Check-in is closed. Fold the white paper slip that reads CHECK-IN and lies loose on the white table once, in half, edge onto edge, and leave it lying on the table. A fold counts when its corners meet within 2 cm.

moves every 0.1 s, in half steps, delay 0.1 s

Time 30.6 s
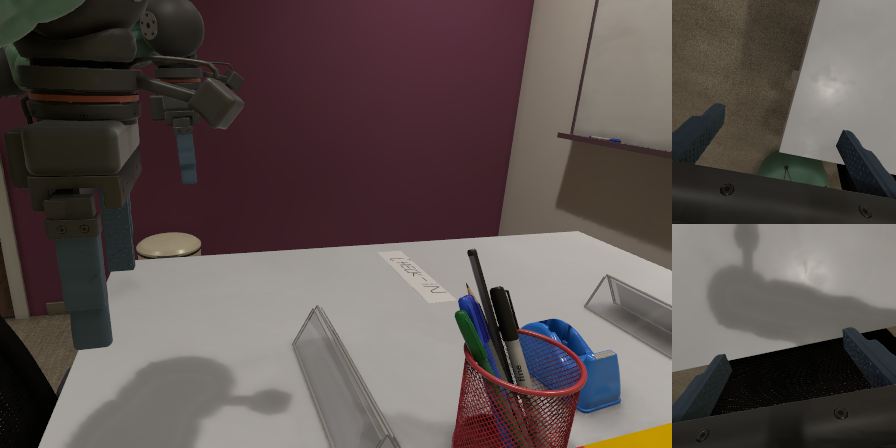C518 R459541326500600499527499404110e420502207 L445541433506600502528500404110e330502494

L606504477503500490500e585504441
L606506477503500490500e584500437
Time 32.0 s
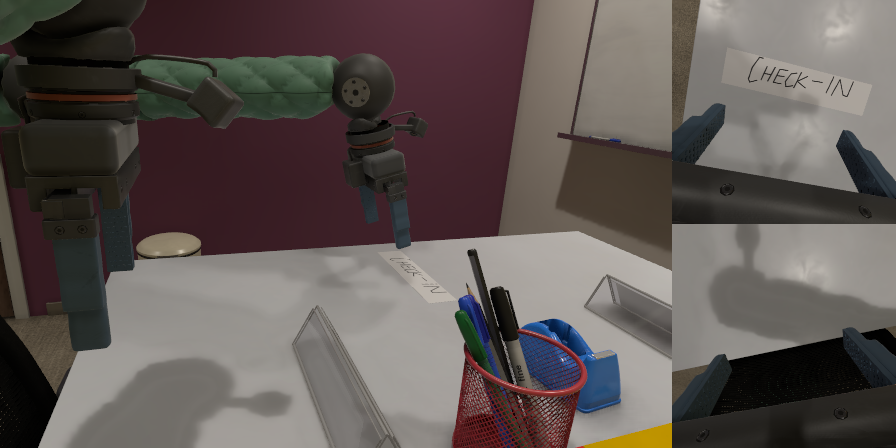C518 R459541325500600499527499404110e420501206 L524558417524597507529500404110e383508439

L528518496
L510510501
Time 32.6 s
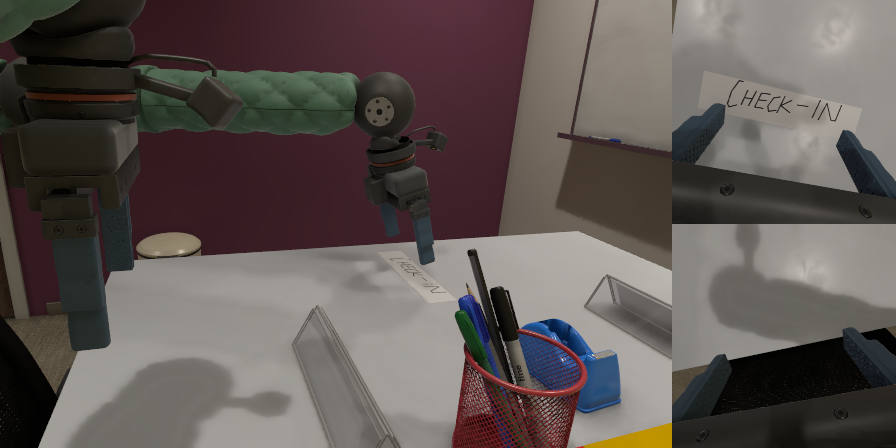C518 R459541325500600499527499404110e420500206 L530562416526596508529500404110e389510428

L511536511500502496500
L511546513500502496500
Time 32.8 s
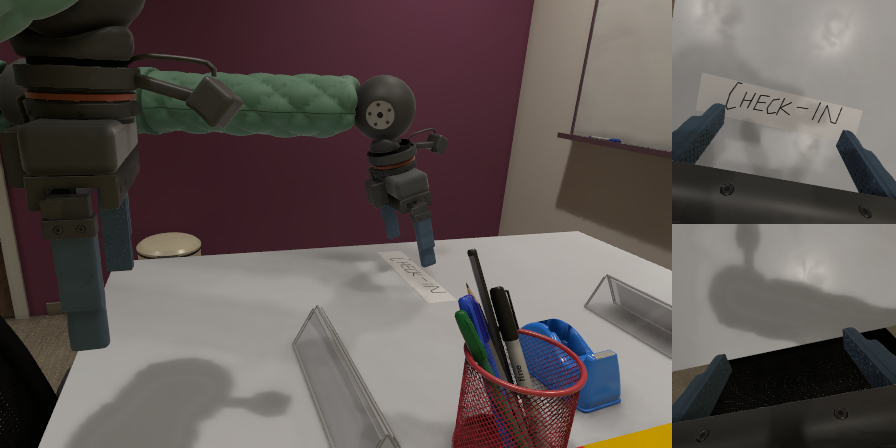C518 R458541325500600499527499404110e420500206 L531564416527596508528500404110e389510427

L503538508
L498520502
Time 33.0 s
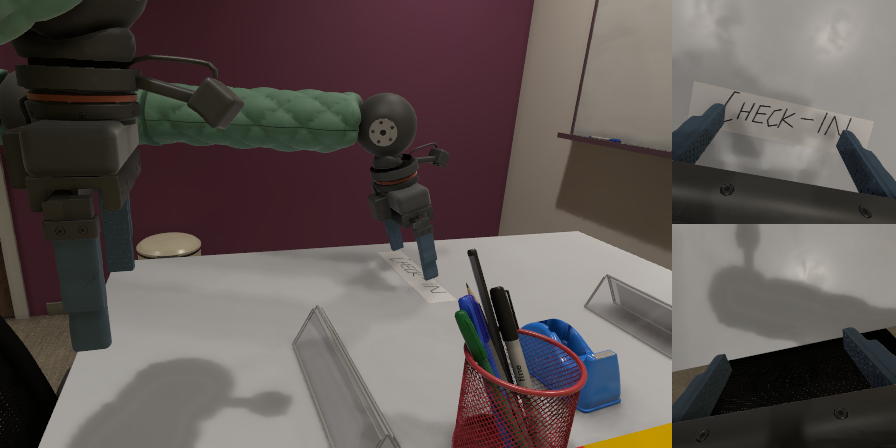C518 R459541325500600499527499404110e420500206 L533570418528596508528500404110e390514425

L494502499500500498500
hold
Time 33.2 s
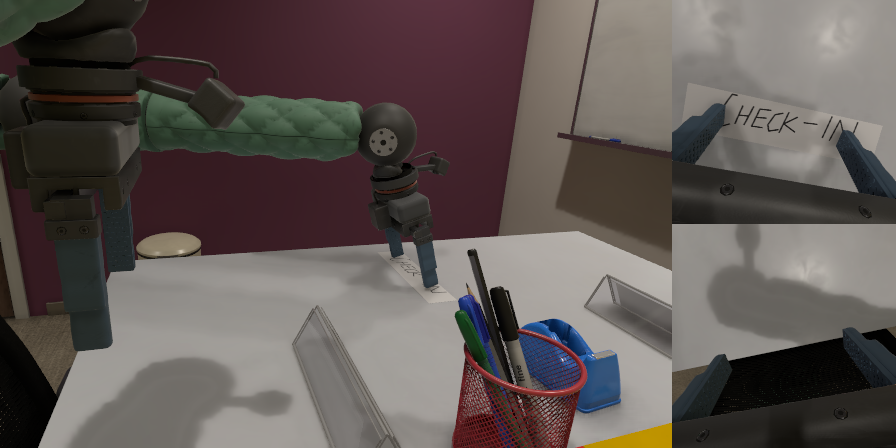C518 R459541325500600499527499404110e420500206 L533572418528596508528500404110e390515425

hold
hold
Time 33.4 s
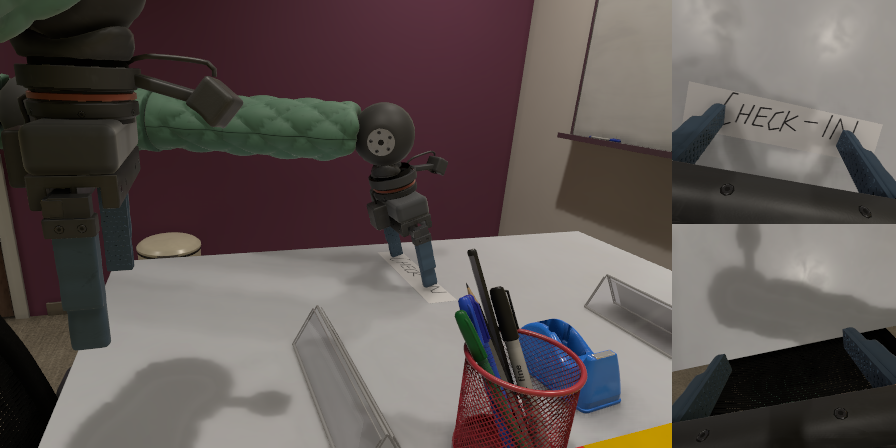C518 R458541325500600499527499404110e420500206 L532572418529595508528500404110e389515426

L496500500
L496504500
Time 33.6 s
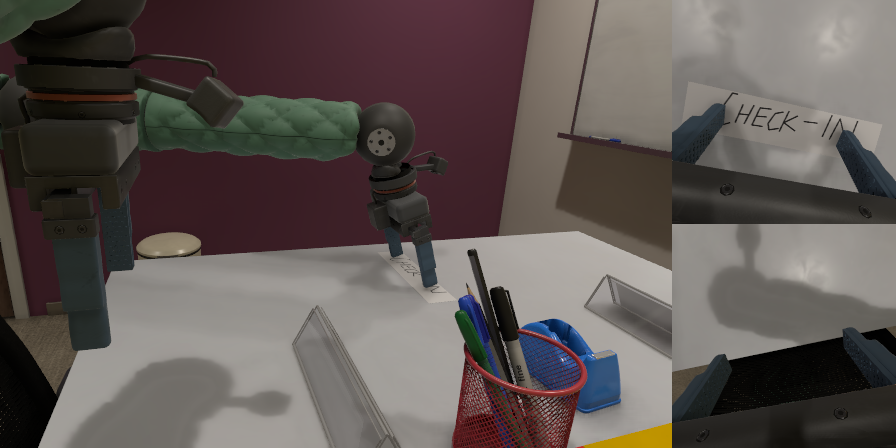C518 R459541325500600499527499404110e420500206 L533572418529596508528500404110e389515425

L496506500
L494506501
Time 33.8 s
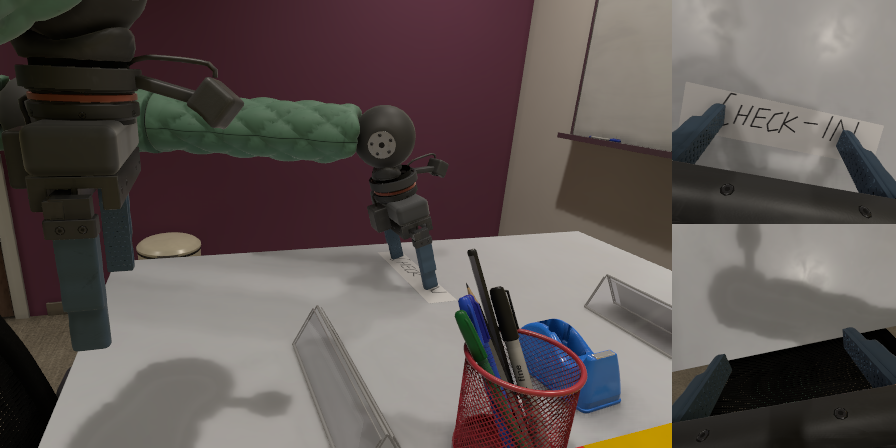C518 R459541325500600499527499404110e420500206 L533573418529595508528500404110e390516425

hold
hold
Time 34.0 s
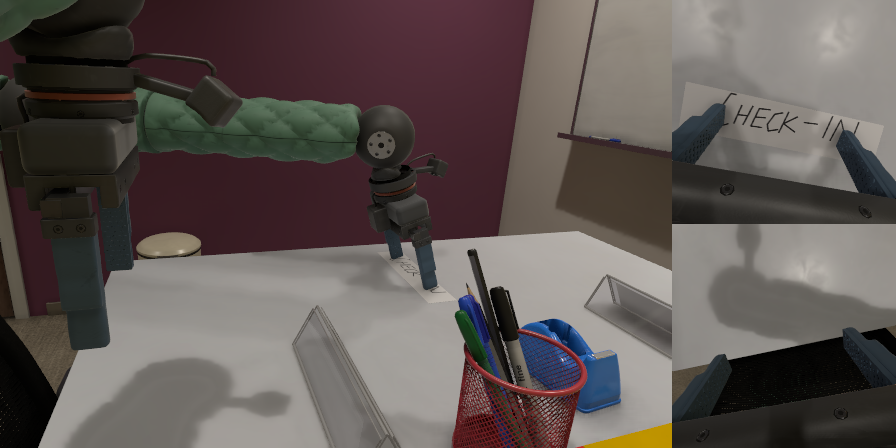C518 R458541325500600499527499404110e420500206 L533573418529595508528500404110e390516425

L488506497500500504500
L474508494497500510500
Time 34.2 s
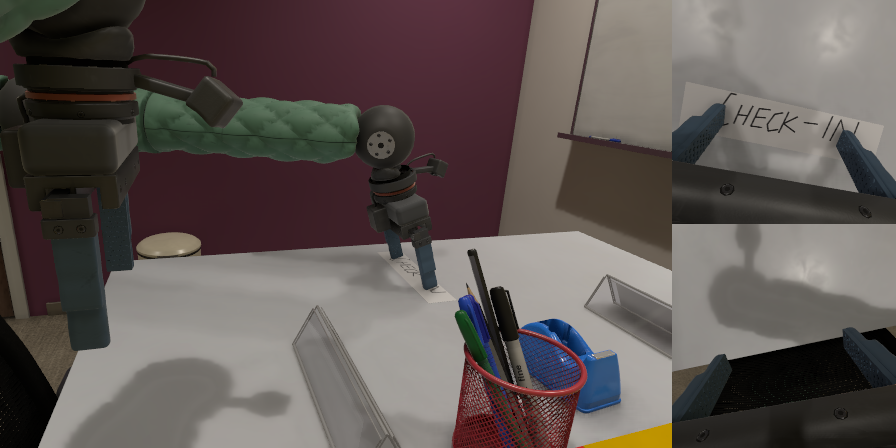C518 R458541325500600499527499404110e420500206 L532573418528595508528500404110e390516425

L463508491495500516500
L453508490494500522500
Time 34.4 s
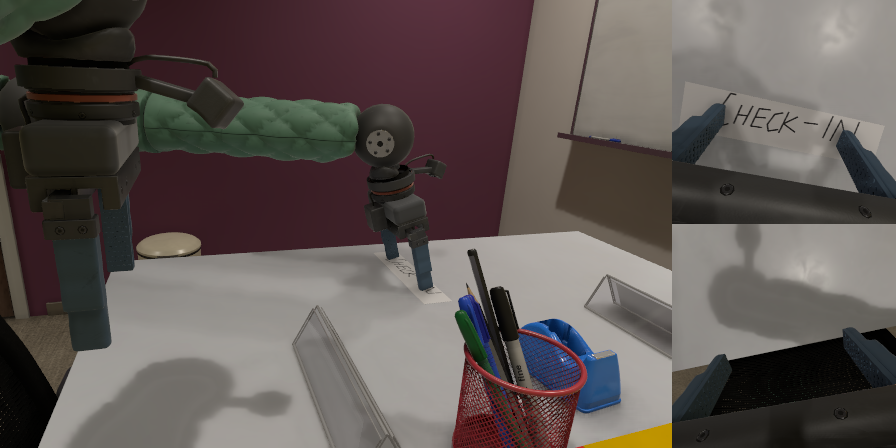C518 R459541325500600499527499404110e420500207 L530573417524597507528500404110e389516426

L449506489494500524500
L447506489492500523500
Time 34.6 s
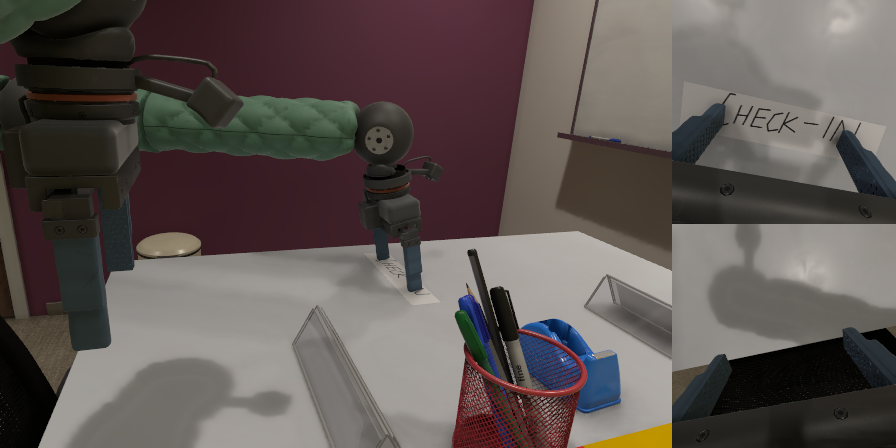C518 R459541325500600499527499404110e420500207 L525573416517598505528500404110e389516426

L451506490494500524500
L457506490494500520487
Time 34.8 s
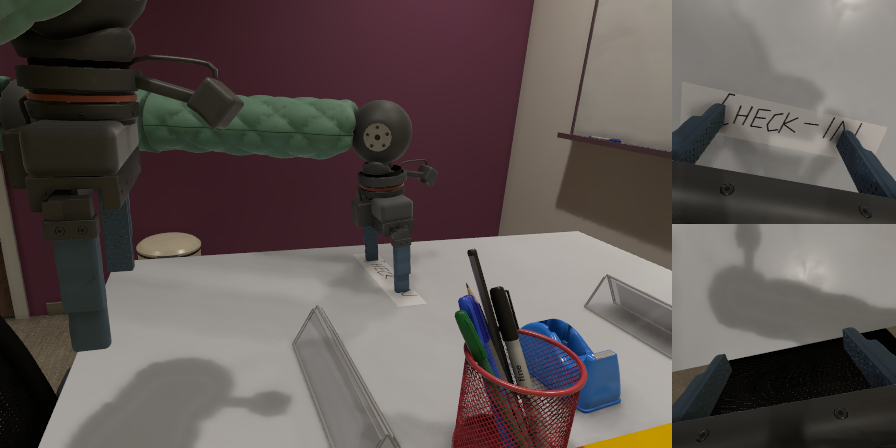C518 R459541325500600499527499404110e420500206 L520573415509600503528500404110e389516428

L469506491495500514500
hold
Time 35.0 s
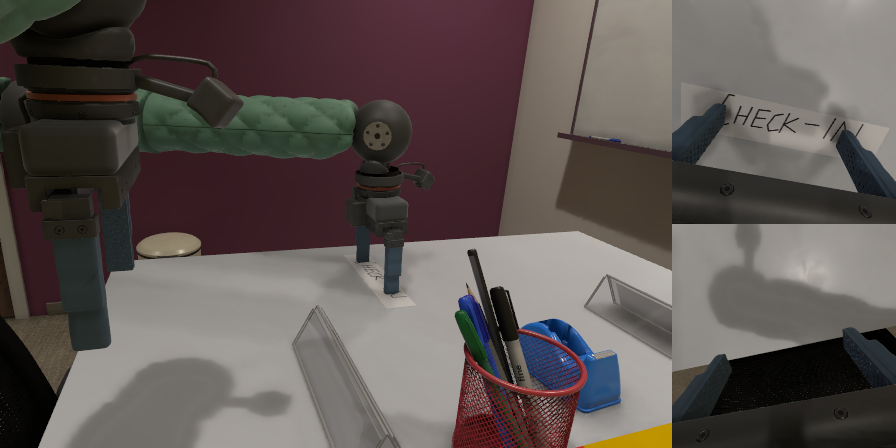C518 R459541325500600499527499404110e420500206 L517573413503600501528500404099e389517428

hold
hold
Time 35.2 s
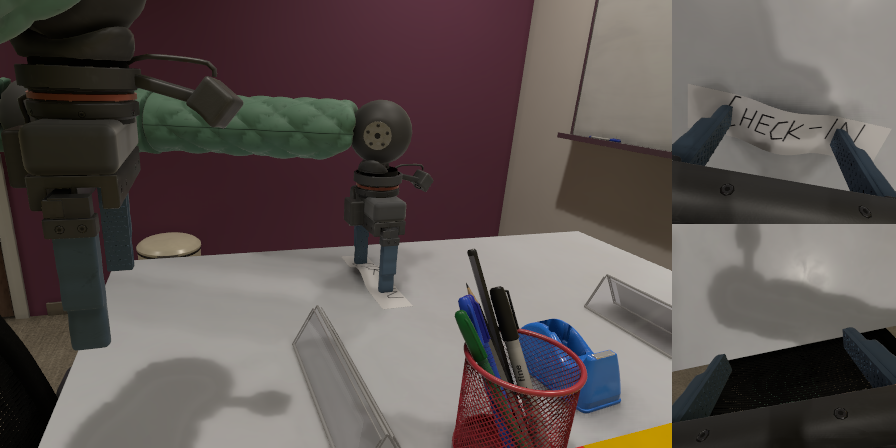C518 R459541325500600499527499404110e420500206 L516573413501600500528500404097e389517427

L494506501
hold
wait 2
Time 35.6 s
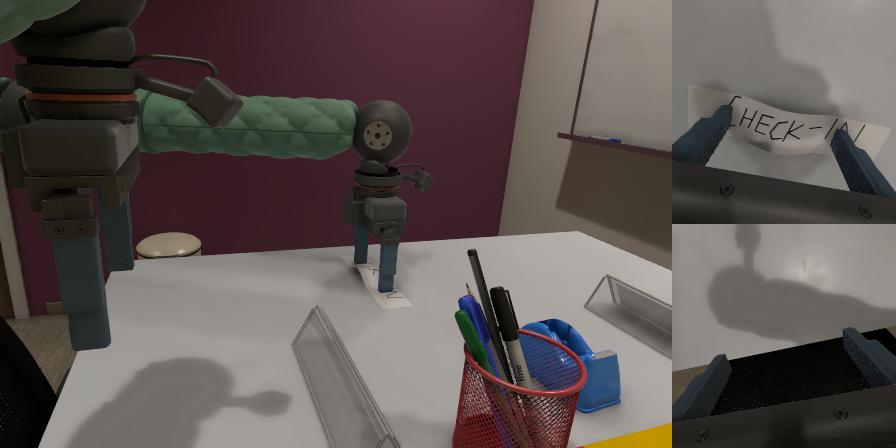C518 R459541325500600499527499404110e420500206 L516573413501600500528500404097e389517427

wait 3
L494504501
hold
L496506502
hold
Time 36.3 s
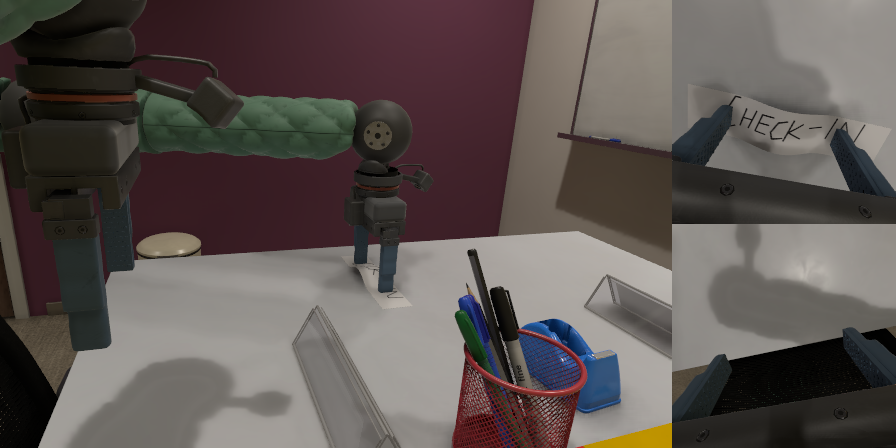C518 R459541325500600499527499404110e420500206 L516573413501600500528500404097e389517427

hold
hold
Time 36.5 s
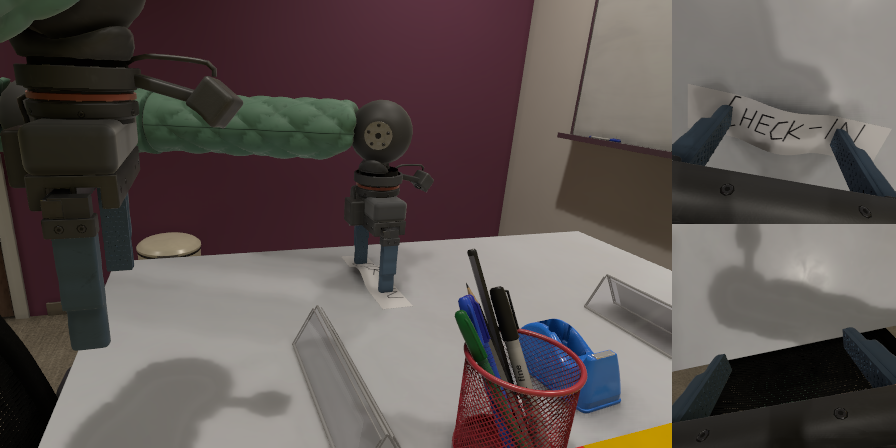C518 R458541325500600499527499404110e420500206 L516573413501600500528500404097e389517427

L494504501
hold
L494506501
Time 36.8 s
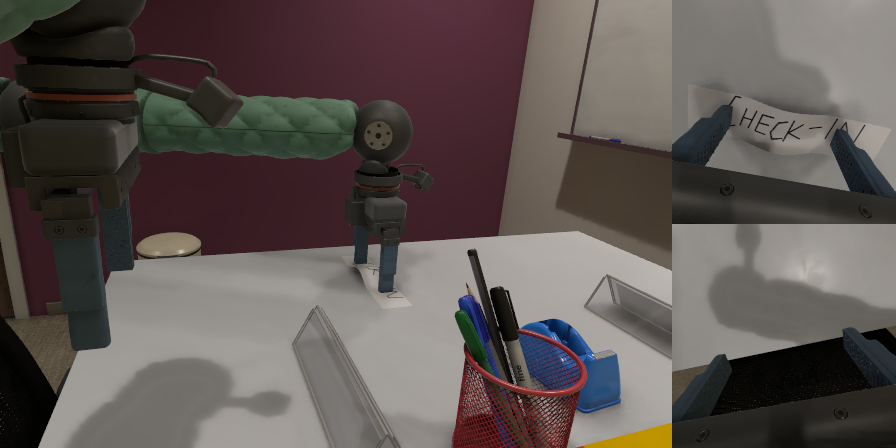C518 R459541325500600499527499404110e420500206 L516573413501600500528500404097e389517427

hold
hold
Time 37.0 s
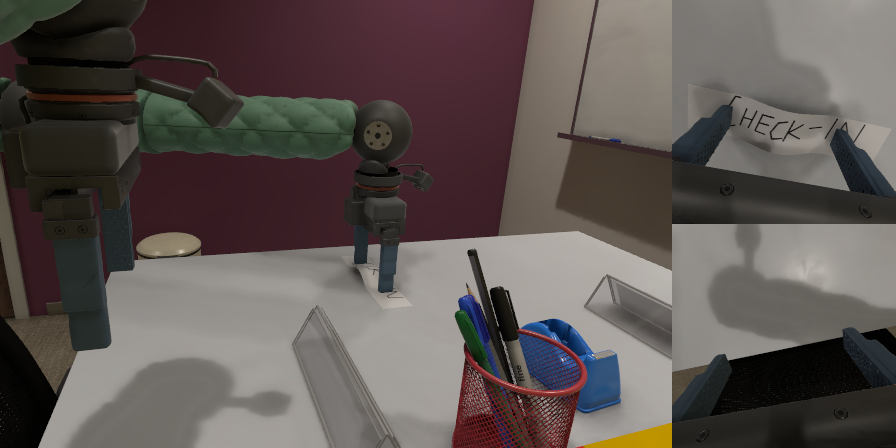C518 R459541325500600499527499404110e420500206 L516573413501600500528500404097e389517427

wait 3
L496504502
hold
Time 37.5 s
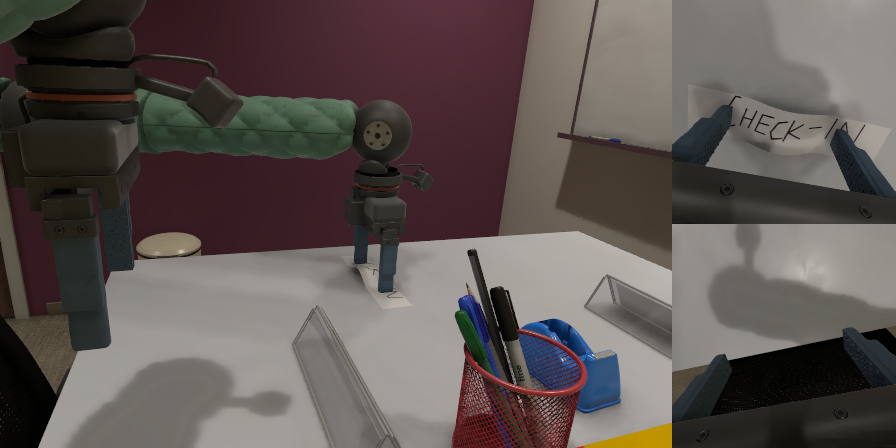C518 R459541325500600499527499404110e420500206 L516573413501600500528500404097e389517427

L494506501
hold
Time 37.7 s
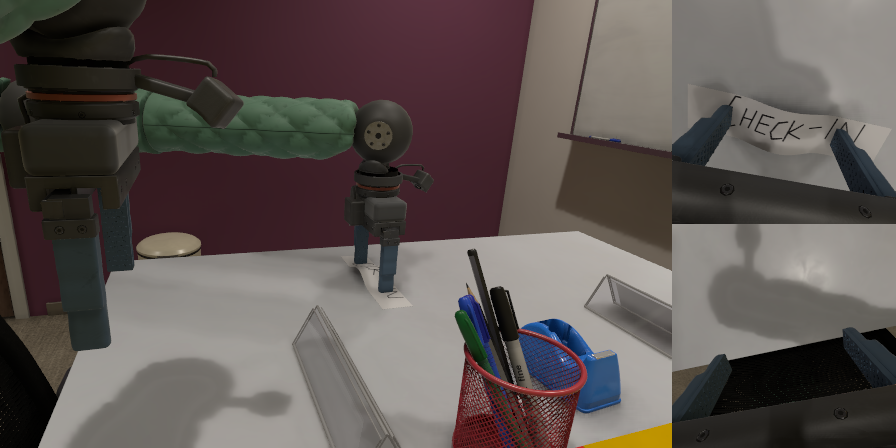C518 R459541325500600499527499404110e420500206 L516573413501600500528500404097e389517427

hold
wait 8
L496504502
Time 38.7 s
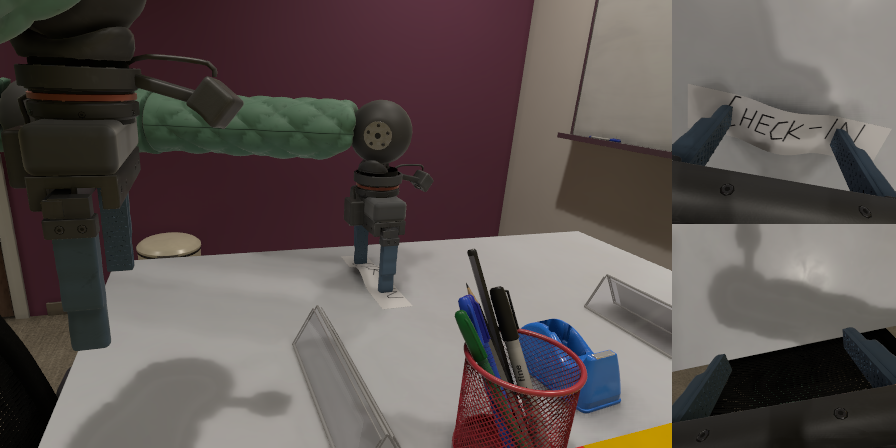C518 R459541325500600499527499404110e420500206 L516573413501600500528500404097e389517427

hold
L494506501
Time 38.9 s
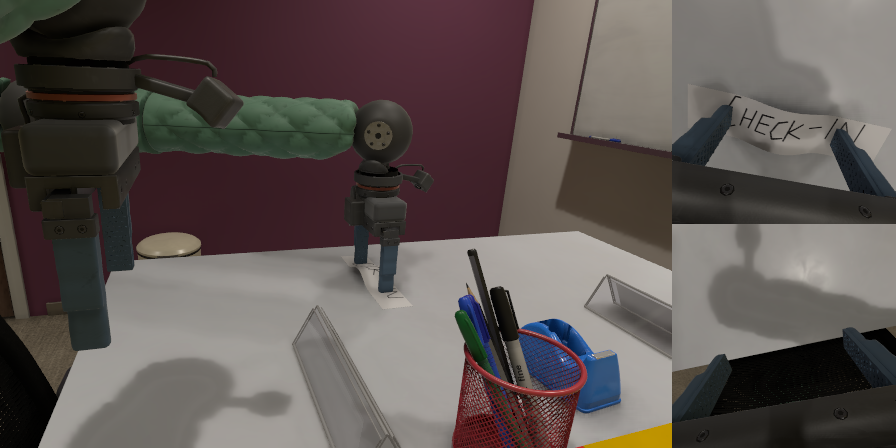C518 R459541325500600499527499404110e420500206 L516573413501600500528500404097e389517427

hold
hold
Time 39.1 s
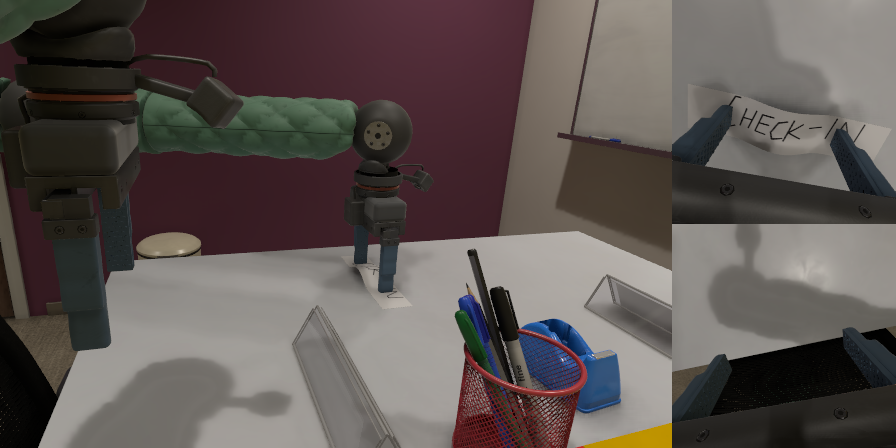C518 R459541325500600499527499404110e420500206 L516573413501600500528500404097e389517427

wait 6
L496504502500500500490
L496506502500500500490
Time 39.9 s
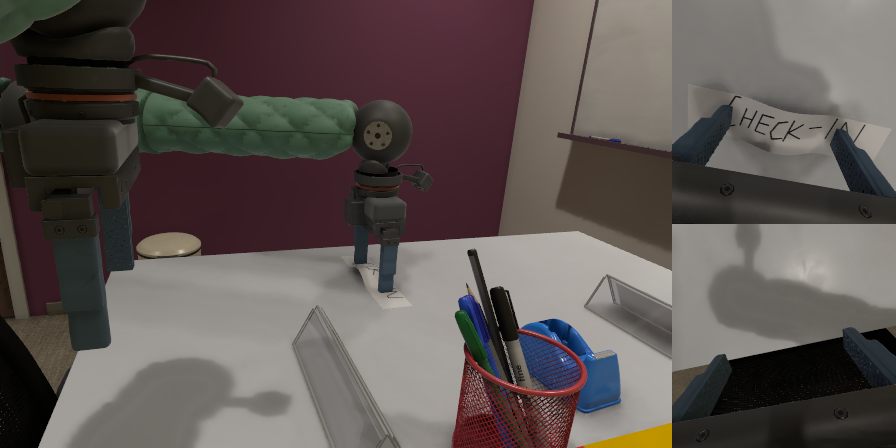C518 R459541325500600499527499404110e420500206 L516573413501600500528500404097e389517427

L494506501500500500490
hold
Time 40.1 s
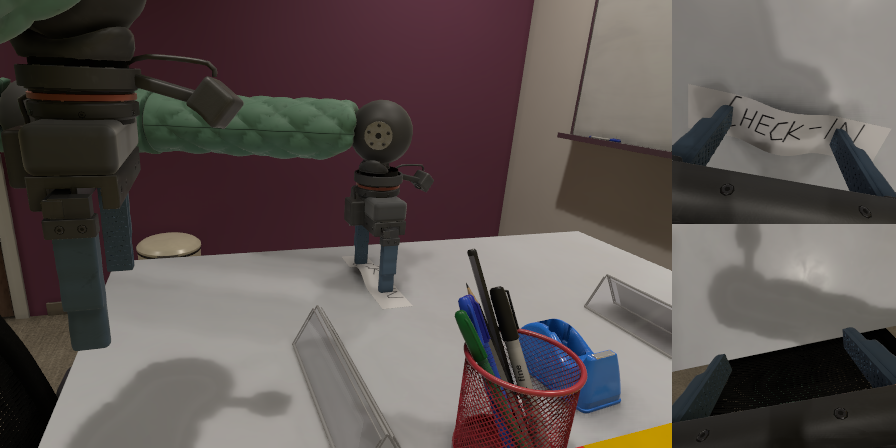C518 R459541325500600499527499404110e420500206 L516573413501600500527500404088e389517427

L494506501500500500496
hold
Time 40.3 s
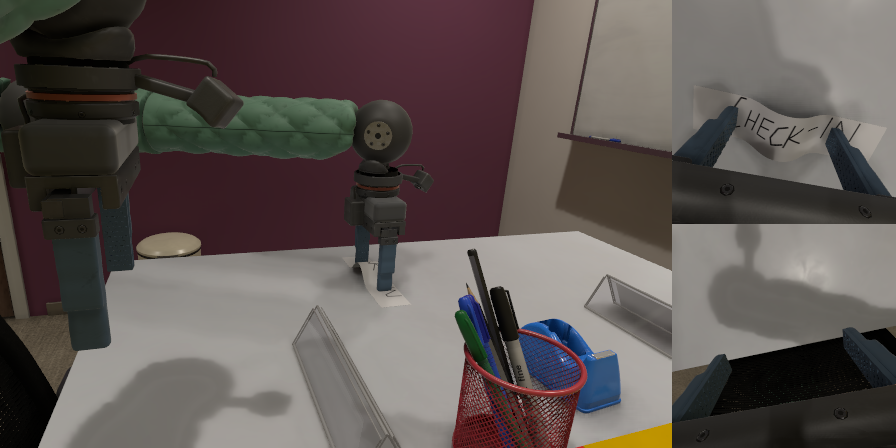C518 R459541325500600499527499404110e420500206 L516573413501600500527500404084e389517427

L496506502500500500487
hold
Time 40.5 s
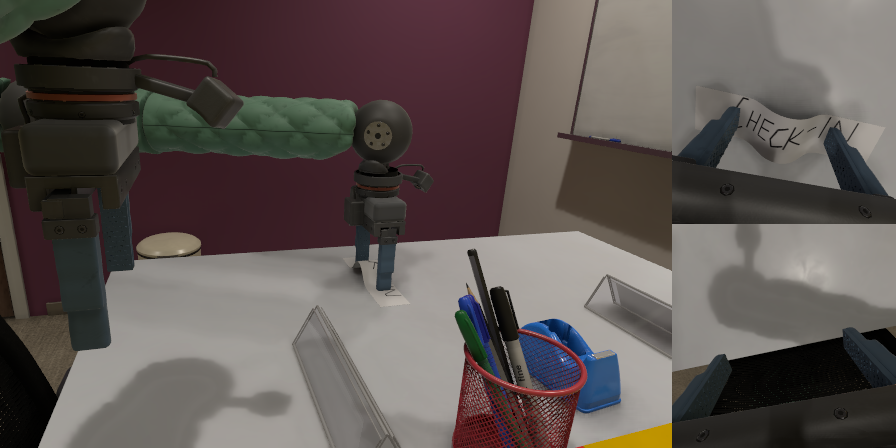C518 R459541325500600499527499404110e420500206 L516573413501600500527500404074e389517427

hold
hold
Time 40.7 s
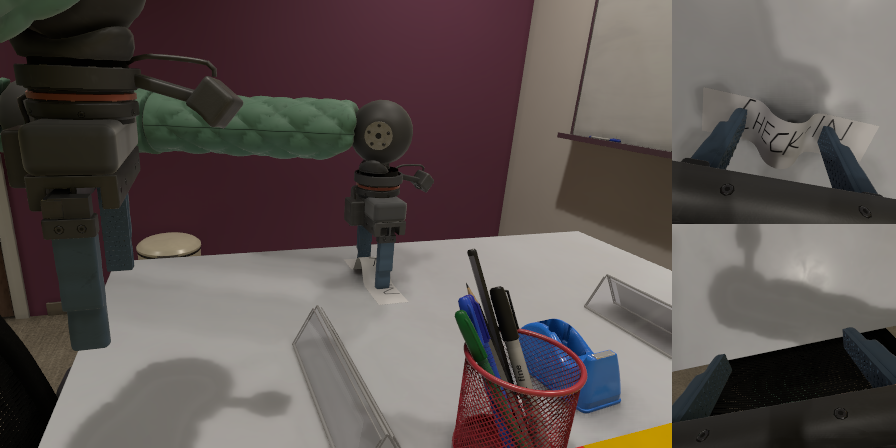C518 R459541325500600499527499404110e420500206 L516573413500600500527500404071e389517427

L494498501500500500515
L494500501
L496504504
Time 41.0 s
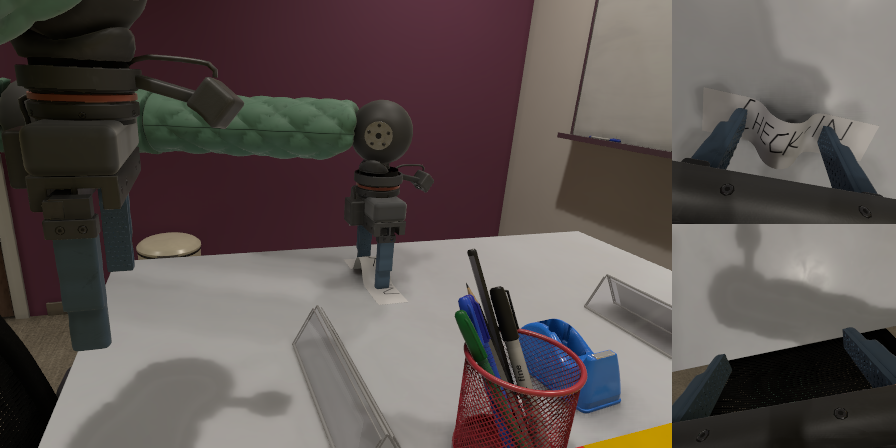C518 R459541325500600499527499404110e420500206 L516573413500600500527500404073e389517427

hold
L494504501500498500513
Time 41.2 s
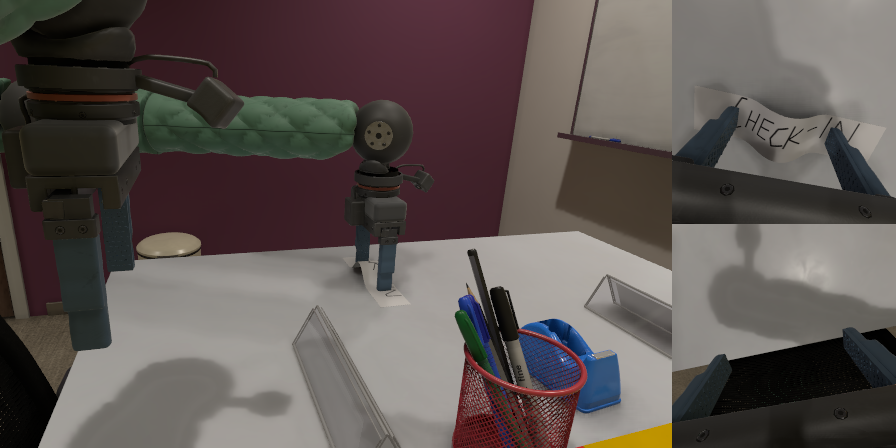C518 R459541325500600499527499404110e420500206 L516573413500600500527500404086e389517427

hold
L496502502500500500505
